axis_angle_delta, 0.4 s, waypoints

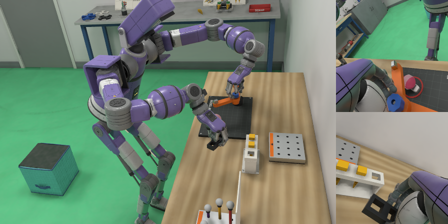R 553 -181 142, 0 0 -100, 98 -21 0, 26, tips 16 26 124, 24 67 126, 6 67 125, -10 43 56. L 516 148 168, 1 6 -100, 47 88 6, 40, tips 15 -19 124, 23 -75 125, 6 -74 125, -10 -41 65. Base. Camera 957 -1116 970, -46 70 -55, 87 48 -12

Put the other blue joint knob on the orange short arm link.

right position: 0.0 0.0 0.0; gripper: 1.2; thumb: 0.3 2.5 -0.8; index: -0.2 -1.4 -0.4; middle: -0.1 -1.2 -0.4; ring: 0.0 -0.1 0.0
left position: -0.2 0.1 0.1; rotation: -0.02 -0.05 1.00 48.5; gripper: 4.0; thumb: 0.0 0.0 0.0; index: 0.0 0.1 0.0; middle: 0.0 0.0 0.0; ring: 0.0 0.0 0.1
base: 0.0 0.0 0.0
